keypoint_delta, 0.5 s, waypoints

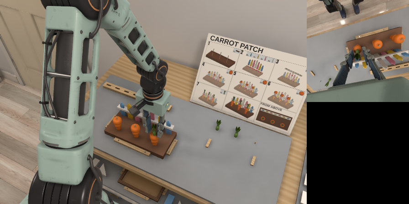R -20 787 596, -1 100 -1, -88 0 47, 33. Base. Camera 912, -2 73 68, 100 3 0

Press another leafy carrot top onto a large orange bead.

R525426503500501500500501500 B500500500
